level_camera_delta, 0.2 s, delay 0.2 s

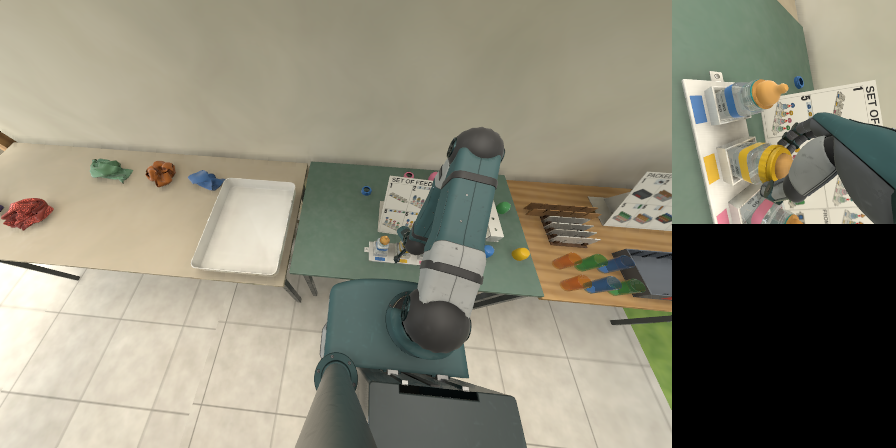R 315 904 387, 45 89 -3, -29 17 94, 53, tips 15 13 125, 24 81 126, 6 80 126. Base. Camera 1037, 0 88 47, 100 0 0

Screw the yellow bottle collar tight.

R504500500502585549495t501503499i500498499m500498499 B500500500
